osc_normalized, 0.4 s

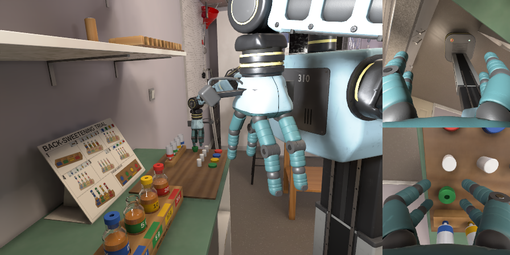R 158 -749 64, 0 1 -100, 44 90 1, 46, tips 19 -31 131, 19 31 131, -19 31 131, -19 -31 131. L 331 200 331, 0 0 -100, 0 -100 0, 112, tips 19 66 131, 19 -66 131, -19 -66 131, -19 66 131. Base. Camera 517 514 485, -24 -94 -25, -96 26 -6

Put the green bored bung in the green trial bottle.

[0.007, 0.013, 0.000, 0.000, 0.000, 0.000, 0.18, 0.000, 0.000, 0.000, 0.000, 0.000, 0.000, 0.000, 0.000, 0.000, 0.000, 0.000, 0.000, 0.000, 0.000, 0.000, 0.000, 0.000, 0.000, -1.00, 0.000, 0.000, 0.000, 0.000, 0.000, 0.000, 0.000, 0.000, 0.000, 0.000, 0.000, 0.000, 0.000, 0.000, 0.000]
